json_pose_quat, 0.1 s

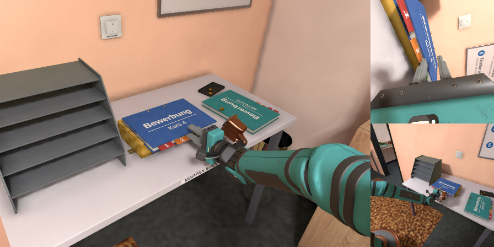R 765 -380 98, 99 -9 -9, 9 -1 100, 26. Base. Camera 270 199 641, 56 -61 -56, -70 -71 8
{"arm": {"position": [0.765, -0.380, 0.098], "rotation": [0.499, 0.547, 0.495, 0.455], "gripper": 0.026}, "base": [0.000, 0.000, 0.000]}

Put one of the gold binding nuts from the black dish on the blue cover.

{"arm": {"position": [0.740, -0.378, 0.125]}}
